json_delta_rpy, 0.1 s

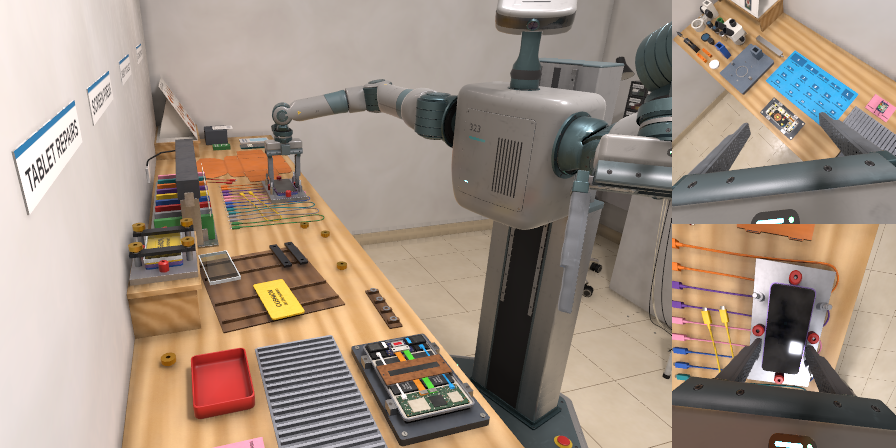R 208 -839 789, 0 0 -100, -95 30 0, 82. L 576 538 1104, 41 25 -88, 52 -85 0, 128. Base. Camera 1042 697 1361, -53 -76 -39, -82 57 1

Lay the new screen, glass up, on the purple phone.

{"right": {"position": {"x": 0.0, "y": 0.0, "z": 3.9}}}
